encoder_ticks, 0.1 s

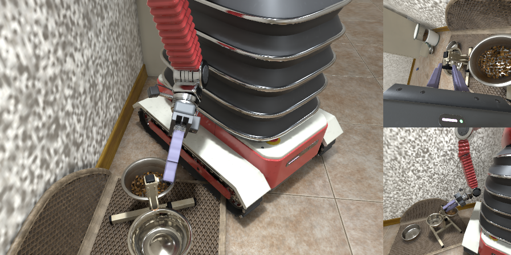R joints 80 115 85 -25 -77 66, 206 -430 284, 53 -68 -50, -50 23 -83, 31. Camera 587 -665 819, -59 47 -65, 63 78 -1
2962,3357,3010,1766,1169,2796,31

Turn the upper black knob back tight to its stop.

2961,3355,3011,1772,1169,2793,44
